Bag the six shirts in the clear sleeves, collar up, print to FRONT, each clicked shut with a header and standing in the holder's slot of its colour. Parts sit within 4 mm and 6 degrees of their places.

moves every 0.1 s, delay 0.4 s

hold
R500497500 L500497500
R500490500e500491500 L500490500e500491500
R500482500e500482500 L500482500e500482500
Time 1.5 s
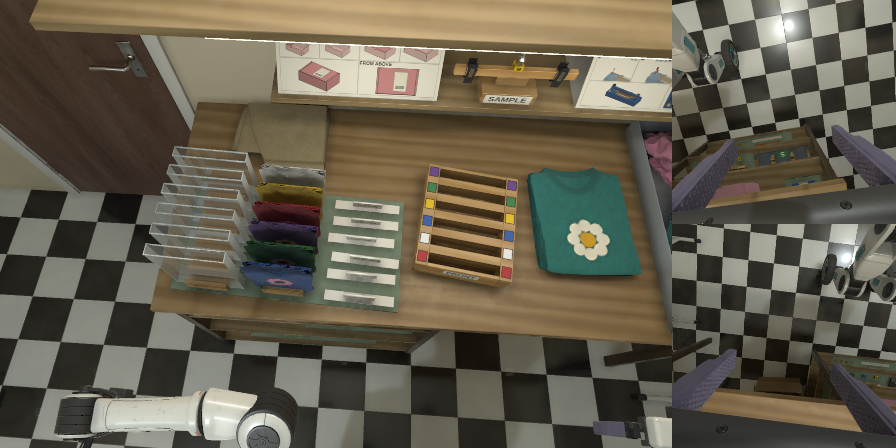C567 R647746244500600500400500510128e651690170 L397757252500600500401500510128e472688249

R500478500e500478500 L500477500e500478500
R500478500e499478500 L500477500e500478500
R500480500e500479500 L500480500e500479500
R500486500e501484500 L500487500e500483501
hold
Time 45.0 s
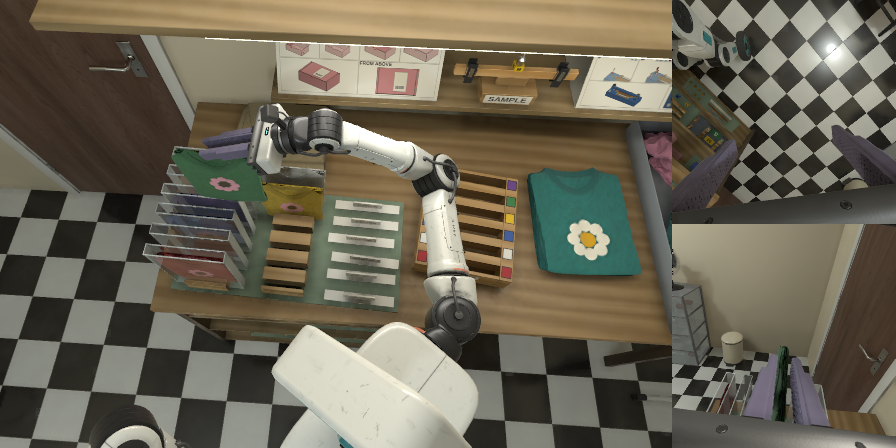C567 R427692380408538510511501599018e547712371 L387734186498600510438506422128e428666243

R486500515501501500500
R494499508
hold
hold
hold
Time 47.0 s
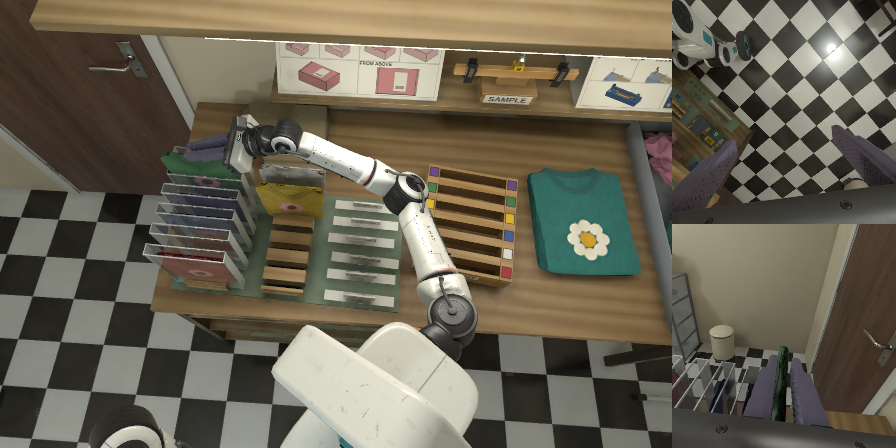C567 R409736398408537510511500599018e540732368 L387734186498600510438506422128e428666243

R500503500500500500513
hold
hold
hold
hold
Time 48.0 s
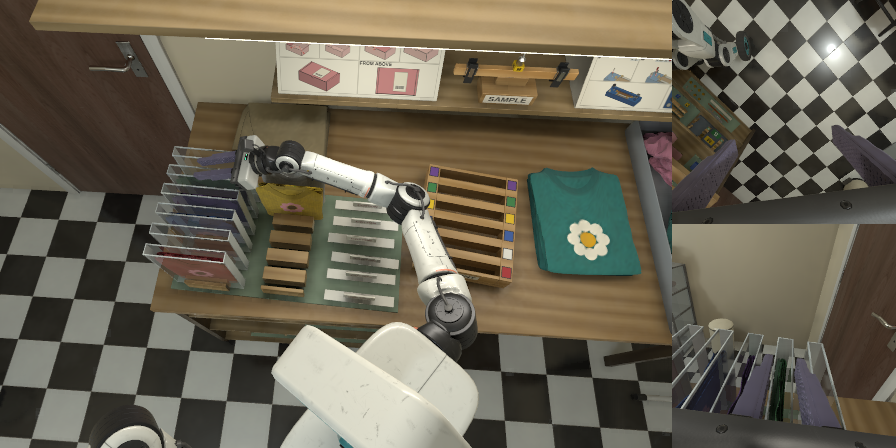C567 R409748397408537510511500599031e541737367 L387734186498600510438506422128e428666243

R543490496501500502500
R547495495501499503500e552495500
R548497495500499503500
R548497495500499503500
R546497495500499503500
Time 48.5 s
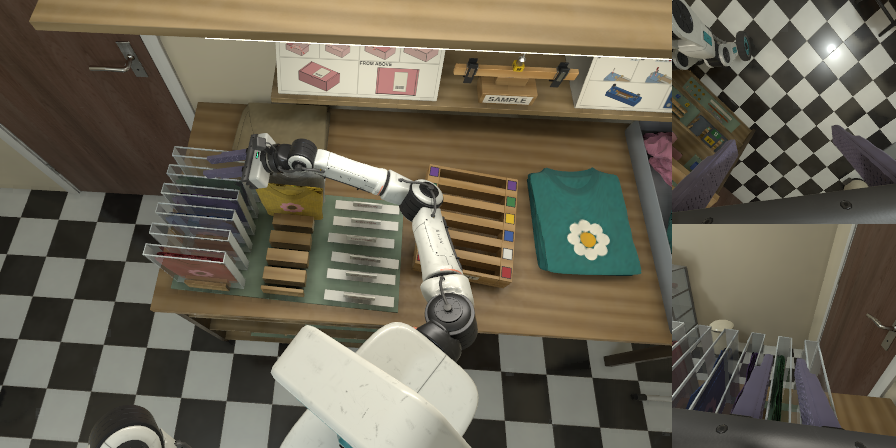C567 R422742396407536511511500599031e557736368 L387734186498600510438506422128e428666243

R540497496500500503500
R529498497
R517499498
R507499499
R502501500
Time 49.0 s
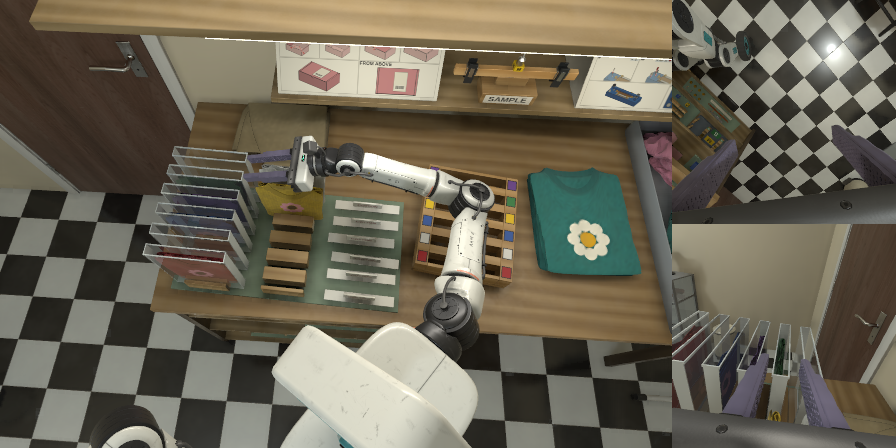C567 R448740393405531511511500599042e585730364 L387734186498600510438506422128e428667243

hold
hold
R505507499500500501500
R510515499
R515524499
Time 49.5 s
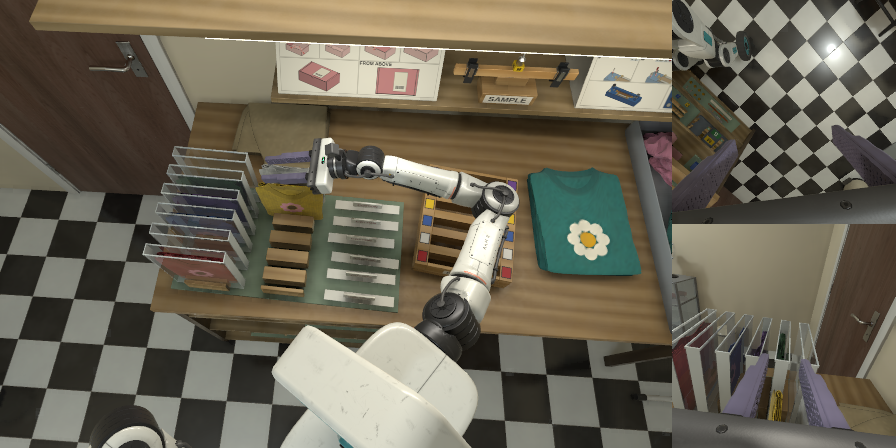C567 R454740393405530511511500599042e589728362 L387734186498600510438506422128e428667243

R518530499
R515528498
R509520499
R504511500
hold
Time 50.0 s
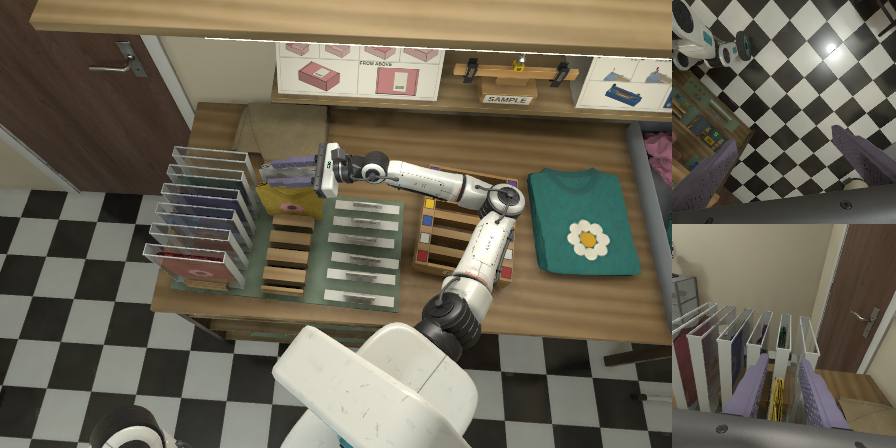C567 R461750392405529511511500599042e595727359 L387734186498600510438506422128e428667243

hold
R500499500499499500460
R500500500499499500460
R500501499500500500460
hold
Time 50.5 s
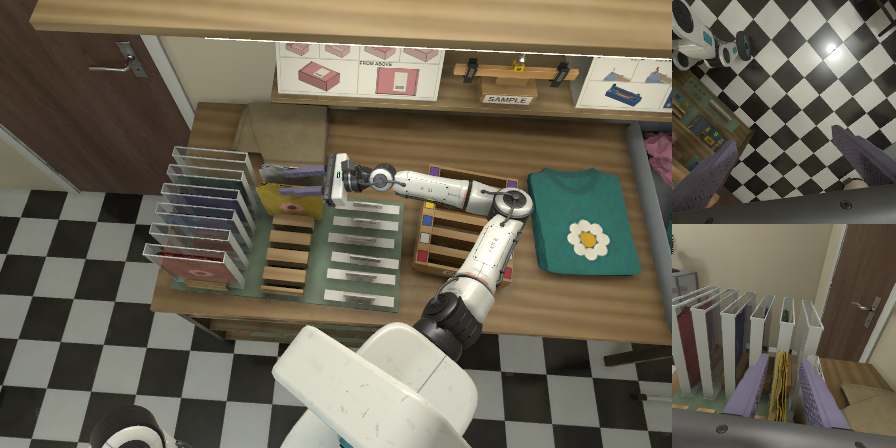C567 R463756392405529511511500599042e597727358 L387734186498600510438506422128e428667243

R500500500500500500462
hold
hold
hold
hold
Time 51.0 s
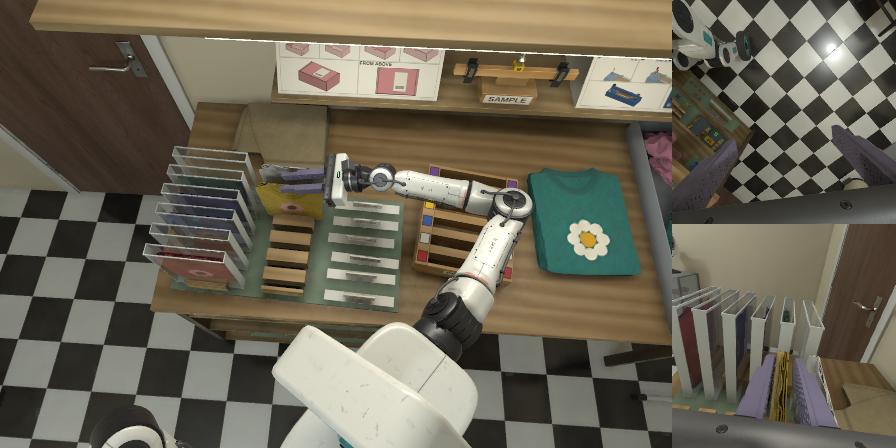C567 R463756392405529510511500599018e597727358 L387734186498600510438506422128e428667243

hold
R500493500
R500484500
R500470500
R500458500501500500500
R500451500
R500448499
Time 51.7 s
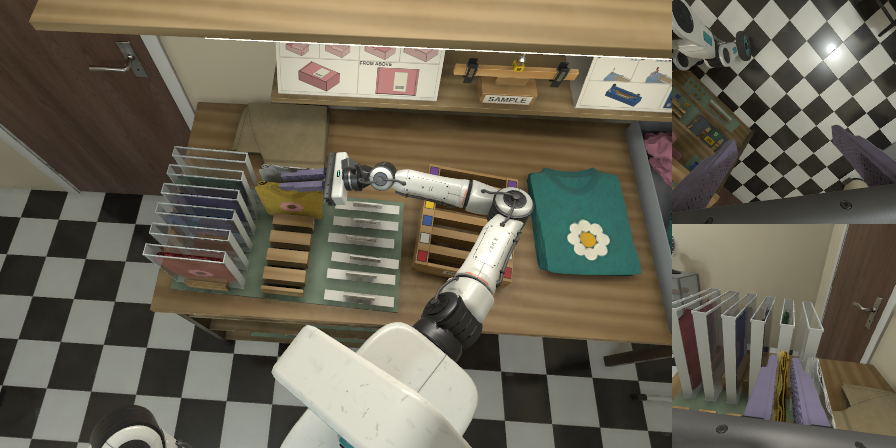C567 R463752392405529510510501599018e597726358 L387734186498600510438506422128e428667243

R501447499
R501446500
R501446500
R501447500
R500448500
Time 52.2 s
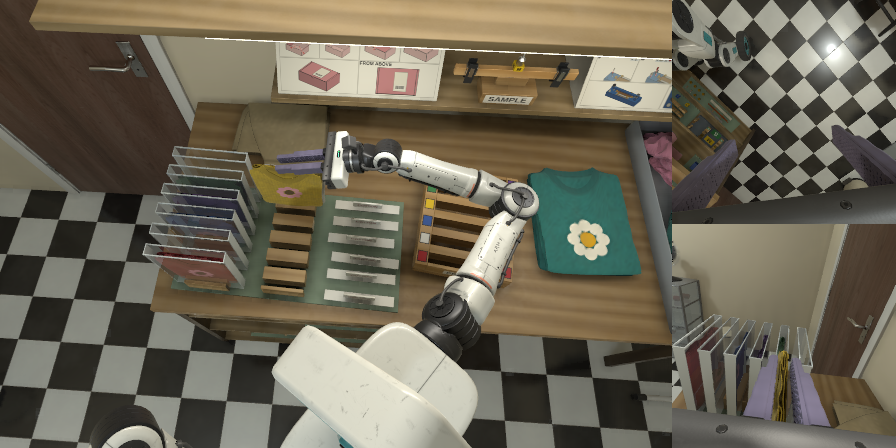C567 R464723391405530510510500599018e596721359 L387734186498600510438506422128e428667243

R497450501e473496513
R485463506e467495514
R472477511e457496515
R459490514
R452497517
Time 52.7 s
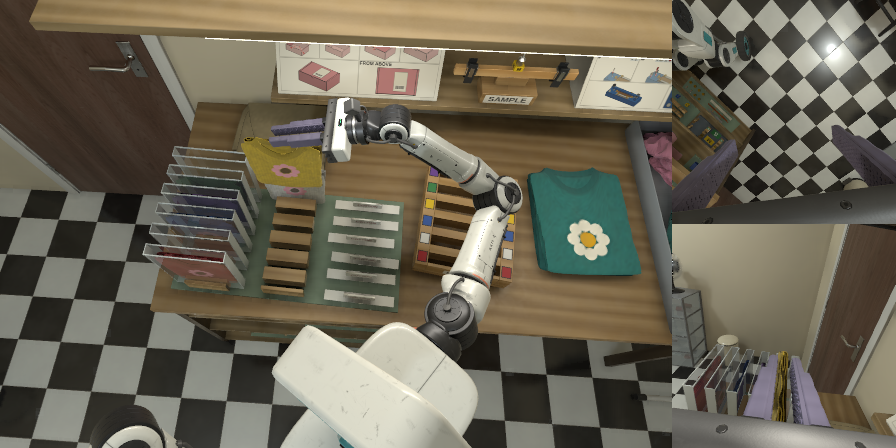C567 R463695392405529510510500599018e585721365 L387734186498600510438506422128e428667243

R450500518
R451501518
R451501518
R451501519
R453501518
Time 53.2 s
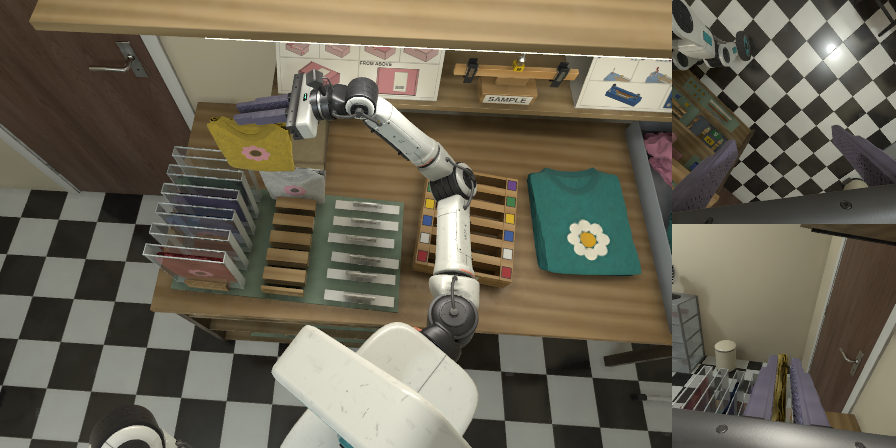C567 R439691401405529509510500600018e559719371 L387734186498600509438506422128e428667243

R458501516
R470500512
R482500508
R492500505
hold
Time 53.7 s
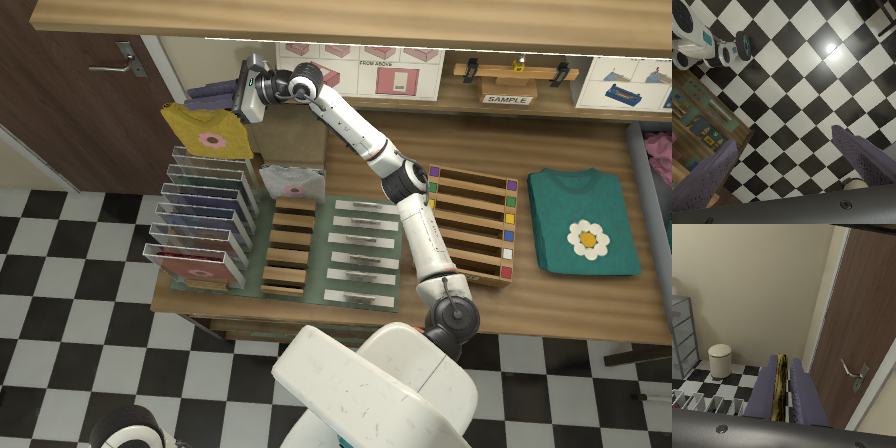C567 R414692410405529509509500600018e532713368 L386734186498600509438506422128e428667243

R501500501500501500500
hold
hold
R500501501
R501502501
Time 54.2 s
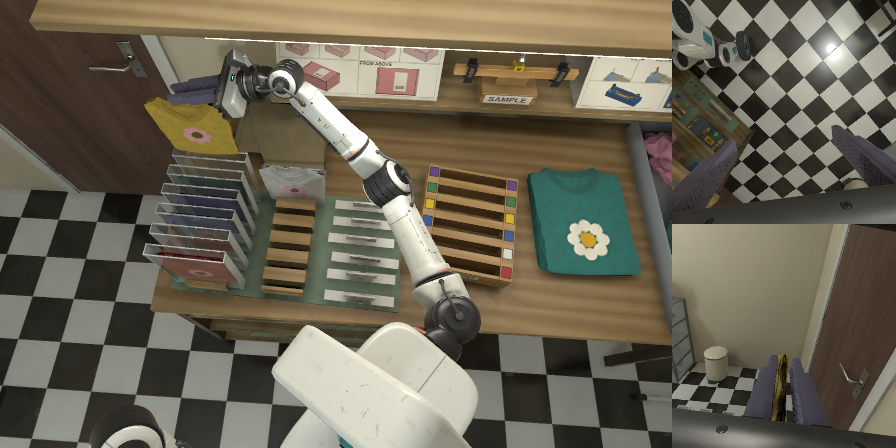C567 R410692411405529510511500599018e527710366 L387734186498600510438506422128e428667243

R501508500
R500517500
R500530500
R500541500
R500550500500499500500
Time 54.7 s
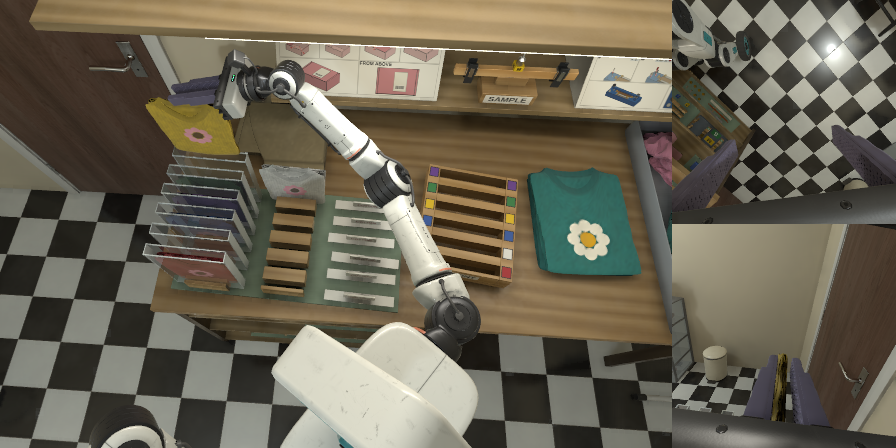C567 R411694411405529511511500599018e527712366 L387734186498600510438506422128e428666243

R500553500
R500554500
R500554500
R500552500
R500548500
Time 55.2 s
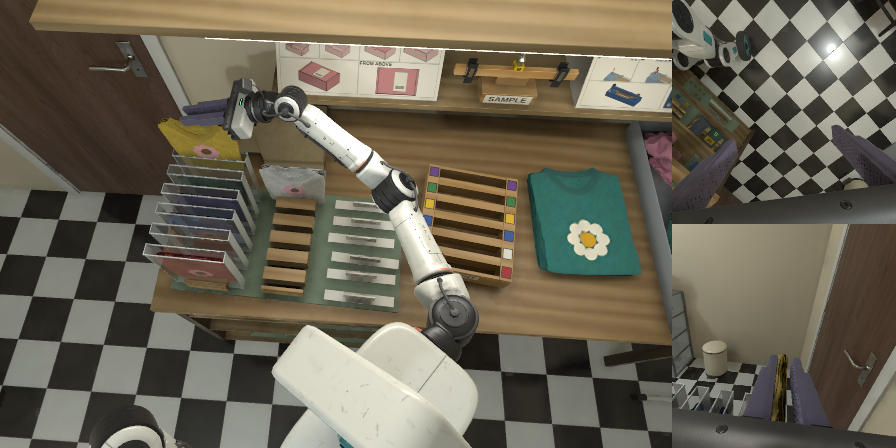C567 R410717412405529510510500599018e533726367 L387734186498600510438506422128e428666243

R500536499
R500524500
R500511500
R500503499500500500513
hold
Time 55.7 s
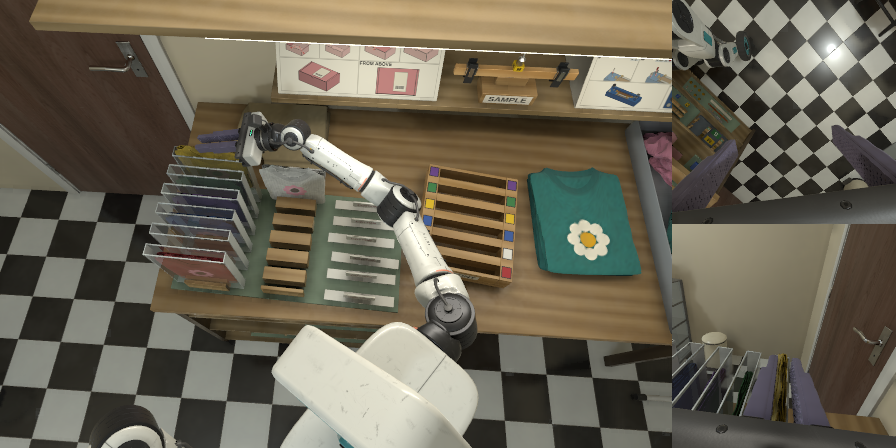C567 R410745412405529510510500599018e536740365 L387734186498600510438506422128e428666243

hold
hold
hold
hold
hold
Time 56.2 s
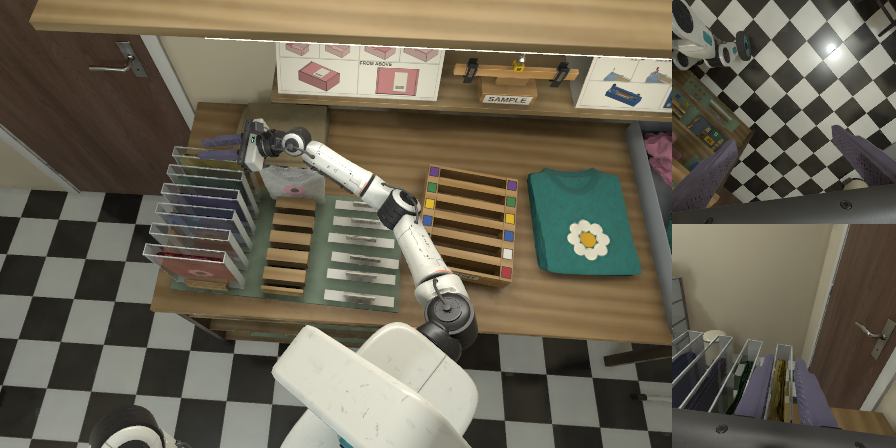C567 R410746411405529510510500599031e537741364 L387734186498600510438506422128e428666243

R505496500
R511491499
R523489498
R534489497500500500511
R543492496
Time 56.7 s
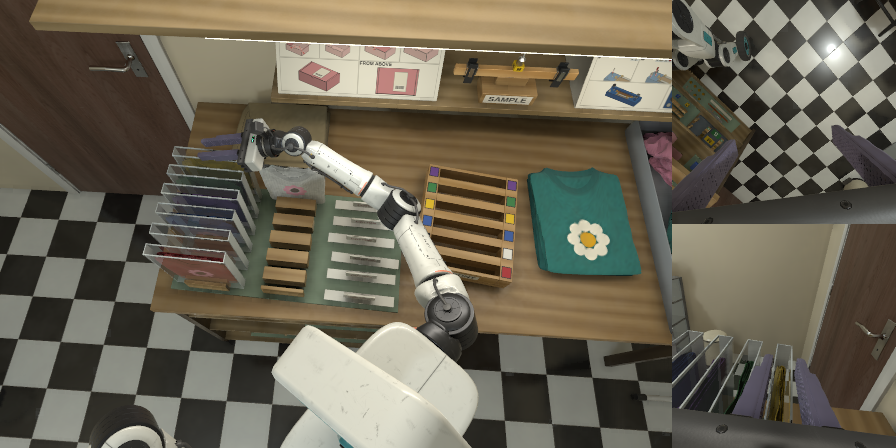C567 R411746411405529510510500599031e537741365 L386734186498600510438506422128e428667243

R547496495
R549498495499500500500
R549498495
R546498495
R541499496
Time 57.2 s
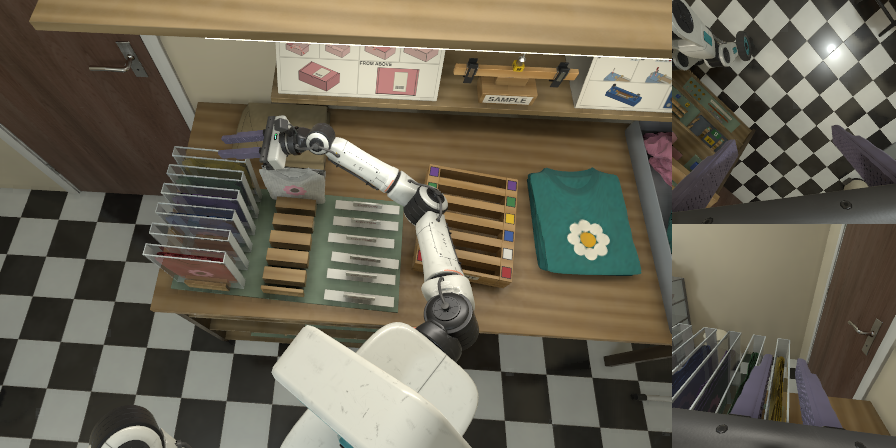C567 R431741409405529511511499599042e558741367 L387734186498600510438506422128e428667243

R529499497
R518499498
hold
R502500500
hold
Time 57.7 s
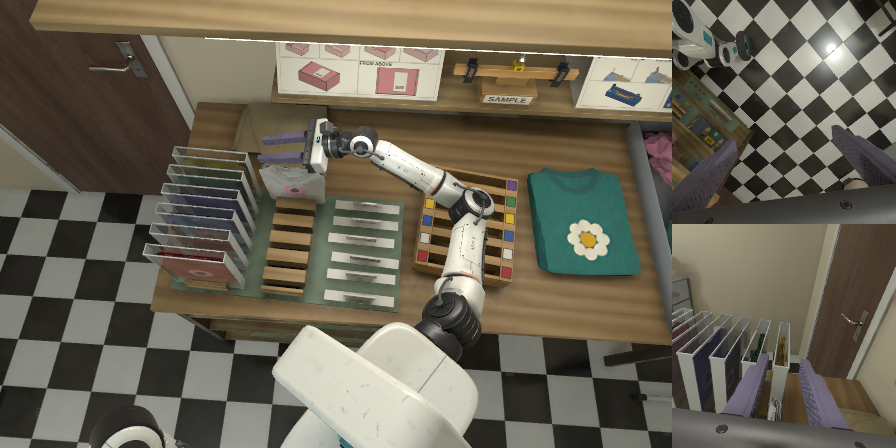C567 R454740407405529511511500599042e581737363 L387734186498600510438506422128e428666243

hold
R505507500
R511515499
R516525498
R518530498
R514527499
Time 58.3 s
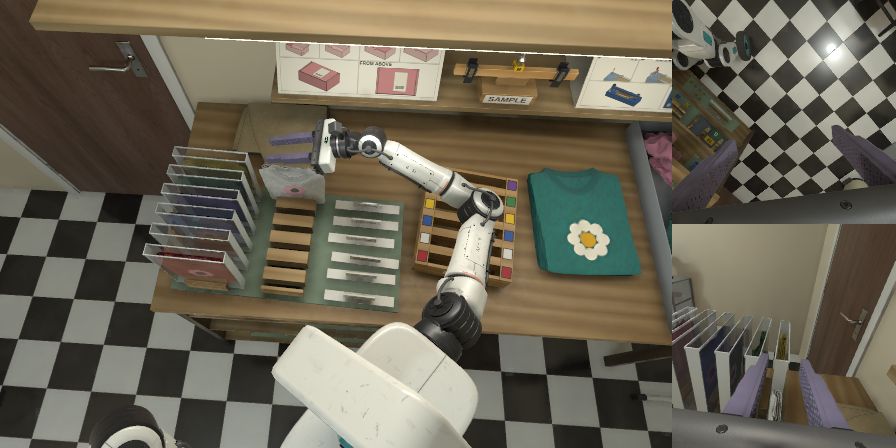C567 R456740407405529510511500599042e584736362 L387734186498600510438506422128e428666243

R508520499
R504511500
R501504500501500499500
hold
R500500499500500500460
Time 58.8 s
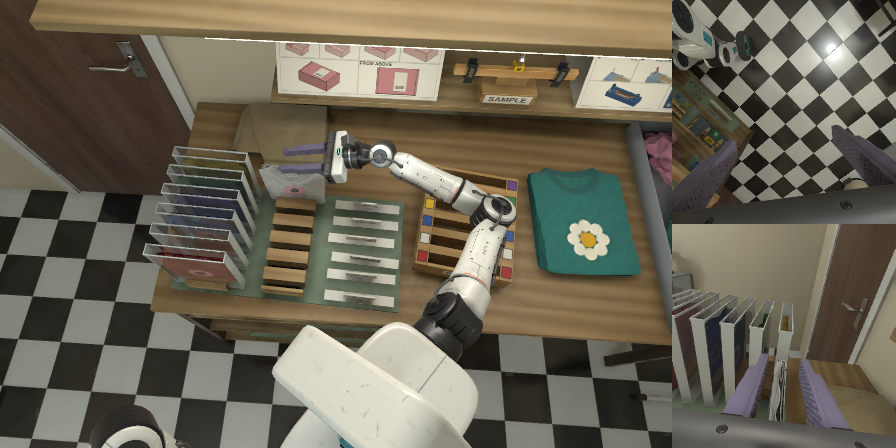C567 R464755406405529511511500599042e591738358 L387734186498600510438506422128e428666243

R500500500500500500460
R500500500500500500460
hold
R500500500500500500462
hold
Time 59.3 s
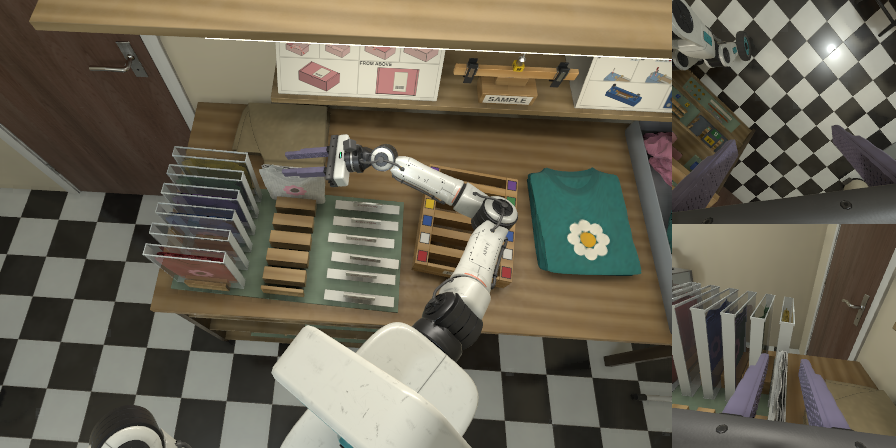C567 R464756406405529511511499599042e592738358 L387734186498600510438506422128e428667243

hold
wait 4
R500493500
R500484500
R500470500500500500500
R500459499
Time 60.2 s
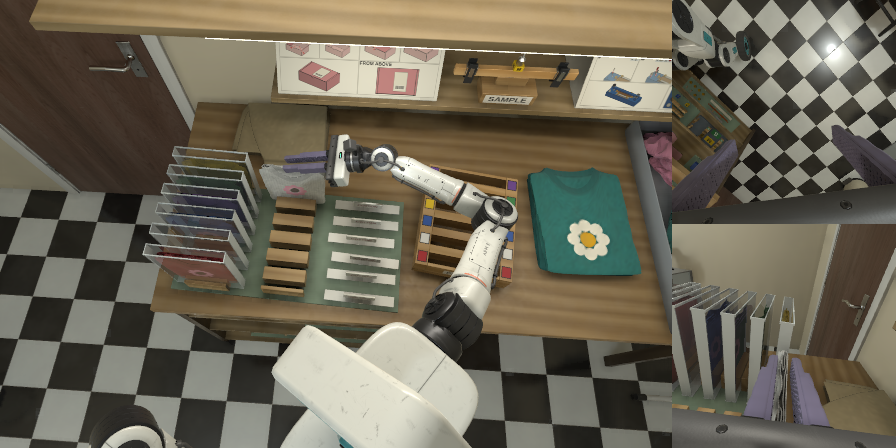C567 R464756406405529511511500599018e592738358 L387734186498600510438506422128e428667243

R501452500
R501449499
R501447500500500501500
R501447500
R501448500
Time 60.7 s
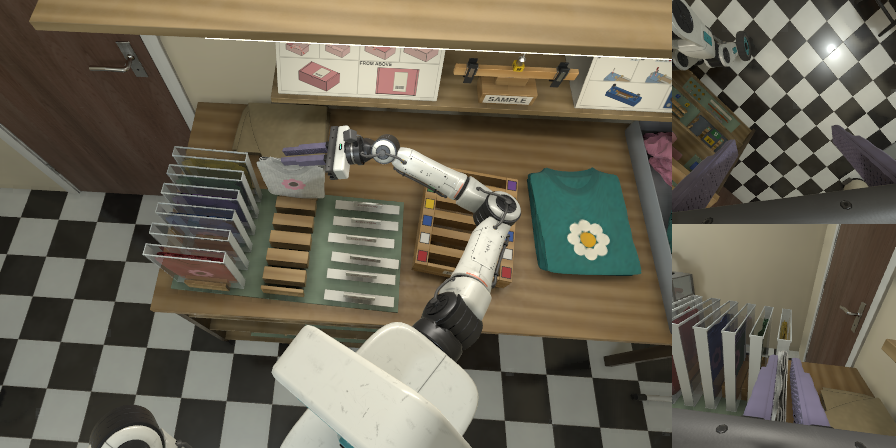C567 R465738405405530511511500599018e592731360 L387734186498600510438506422128e428667243

R501448500
R501448500
R499450498
R490460490
R479473482
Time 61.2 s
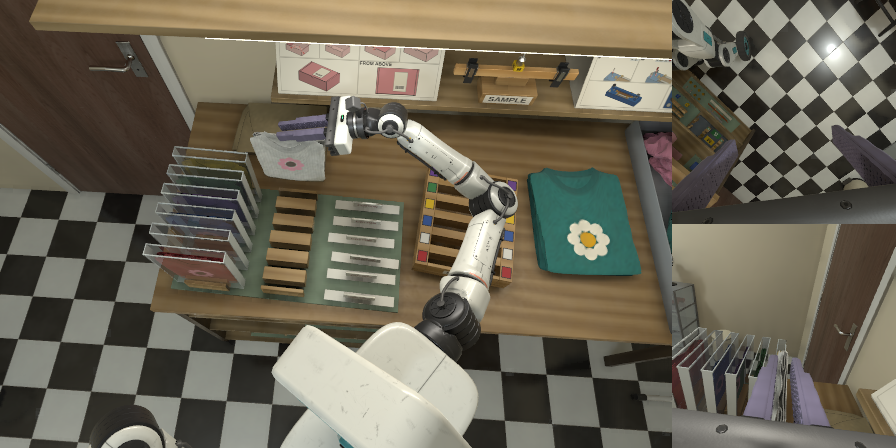C567 R465712405405530511511500599018e585726364 L387734186498600510438506422128e428667243

R468487475
R462496469
R459500467
R460501466
R460501466
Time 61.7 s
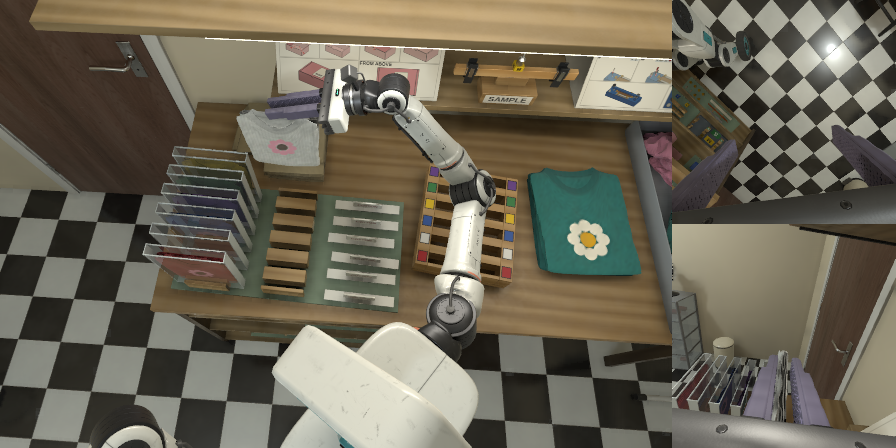C567 R459691400405530511511500599018e572722369 L387734186498600509438506422128e428667243

R460500467
R460500467
R460500467
R460501467
R461501467
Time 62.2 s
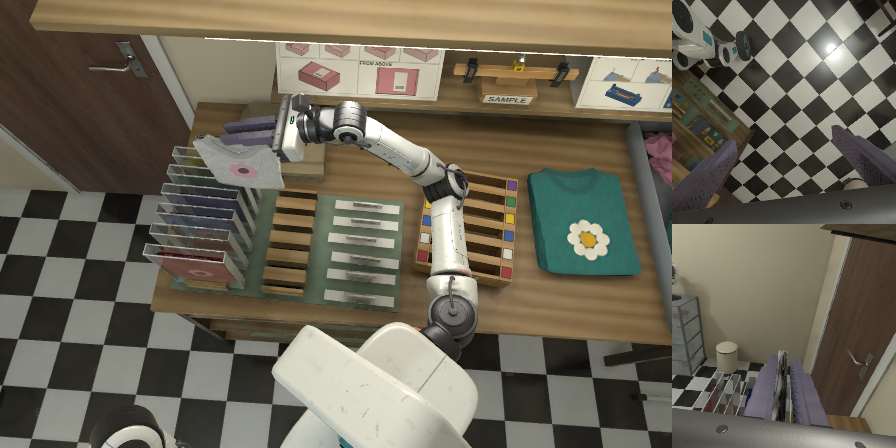C567 R436691382405529511511500599018e555721371 L387734186498600509438506422128e428667243

R463500469
R467500472
R476500479
R485500488
R494500495
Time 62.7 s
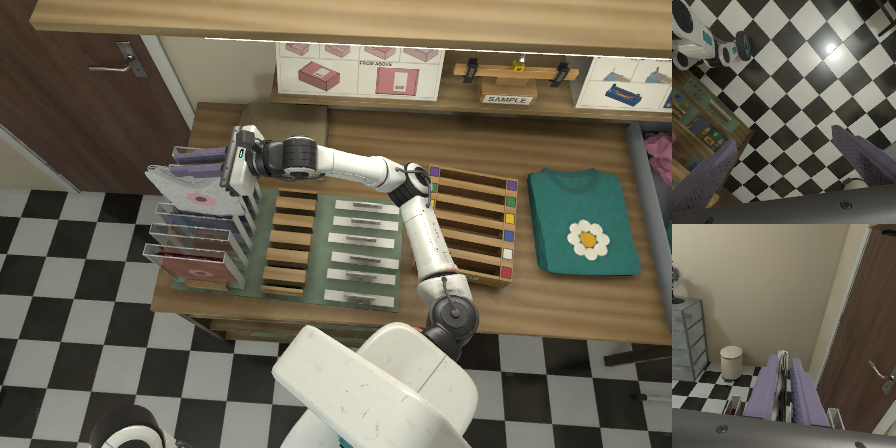C567 R412692362405529511511500599018e533719368 L387734186498600509438506422128e428667243

hold
hold
hold
R500502500
R500506500
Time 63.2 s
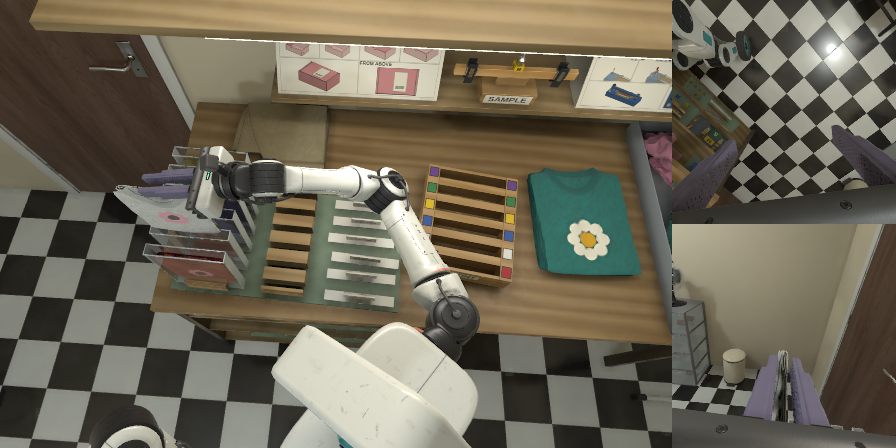C567 R404692356405529511511500599018e526718366 L387734186498600510438506422128e428667243

R500511501
R500518501
R500530500
R500542500
R500549500
R500553500e516526500
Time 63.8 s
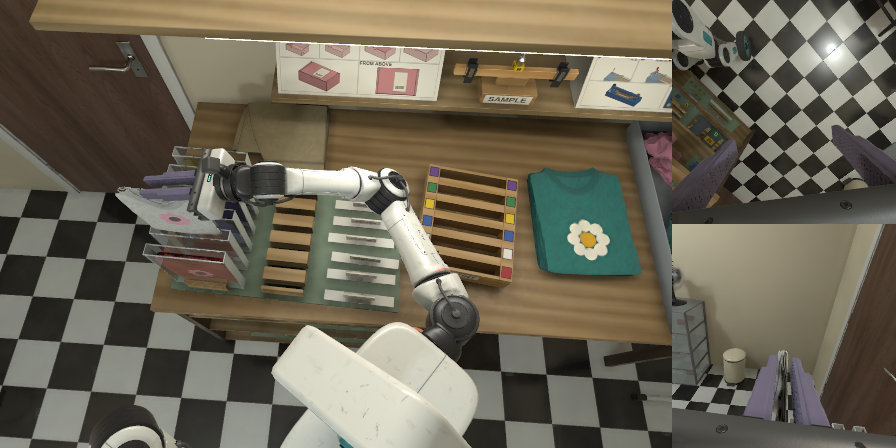C567 R404695356405529511511500599018e527721366 L387734186498600510438506422128e428666243

R500554499499499499500e515526498
R500554500e514528496
R500552500500500499500e511527494
R500548500e510525493
R501536500e508518494
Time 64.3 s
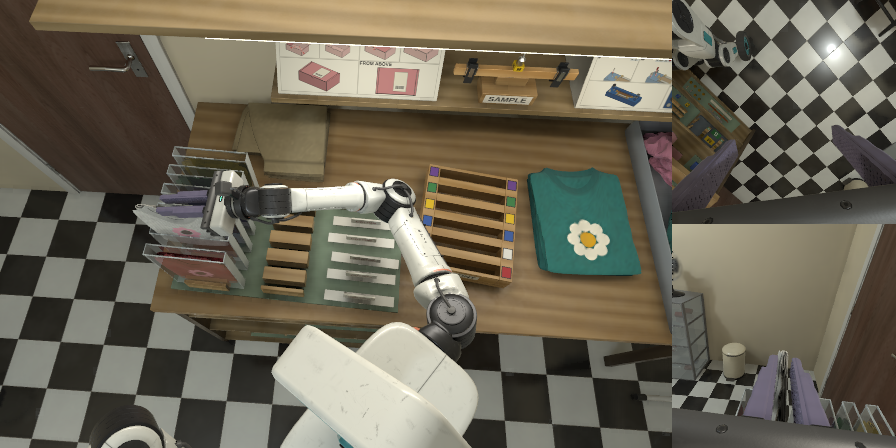C567 R404721356405529510511500599018e534736366 L387734186498600510438506422128e428666243

R501524500e505512496
R500511500e502506498
R500503500500500500513e500501500
Re500498501
hold
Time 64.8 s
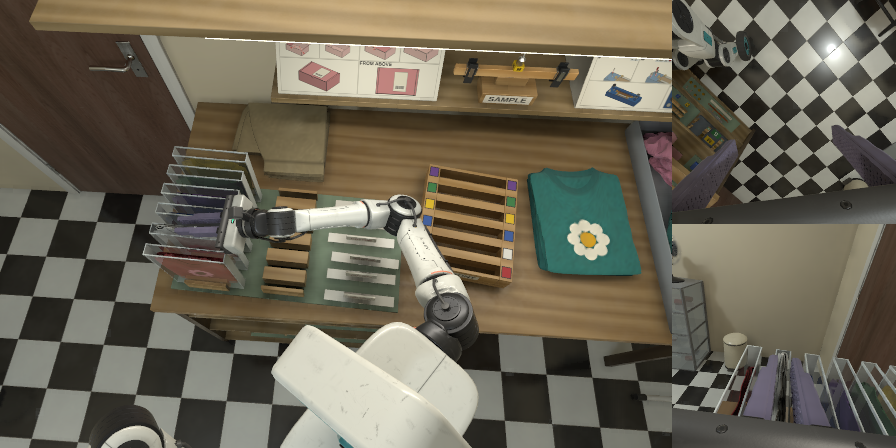C567 R404745356405530510511500599018e539748362 L387734186498600510438506422128e428666243

hold
hold
hold
R505494500500500497500
R512486499500500494500
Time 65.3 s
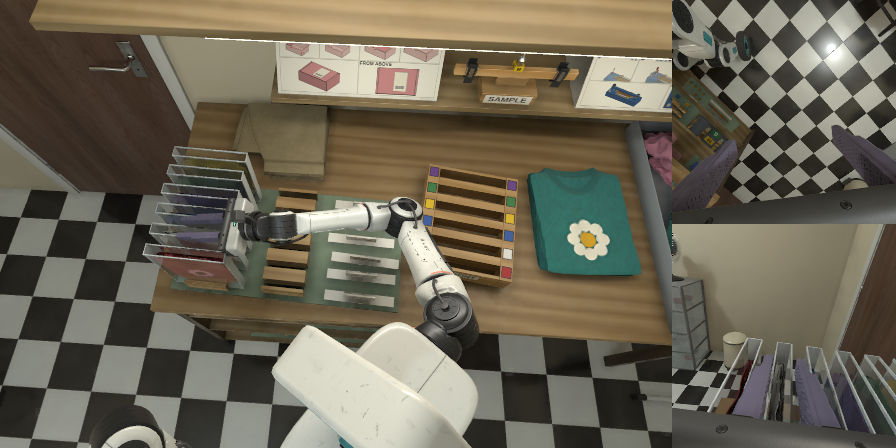C567 R404747356405530510511500599031e539748362 L387734186498600510438506422128e428667243

R524480500499500490500
R535479503499500486500
R546486509499500486500
R552496513499500487500
R554501515498500487500
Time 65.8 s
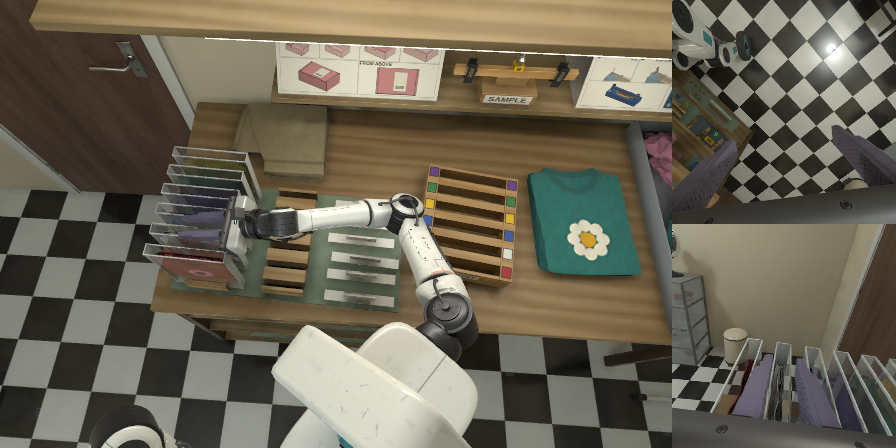C567 R410742356408538510511500599031e541741366 L386734186498600510438506422128e428667243

R554503516498500488500
R553508516499500490500
R552515515499500492500
R550522515499500494500
R548526515499499496500
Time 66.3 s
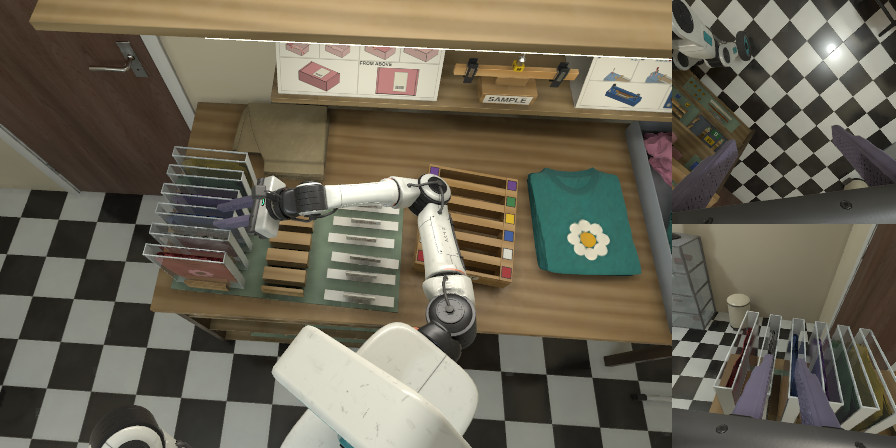C567 R435738361419557509511500599031e559729370 L387734186498600510438506422128e428667243

R546528515500499497500
R546528514500500497500
R545529514500500497500
R544530514499500496491
R544532513499500496500
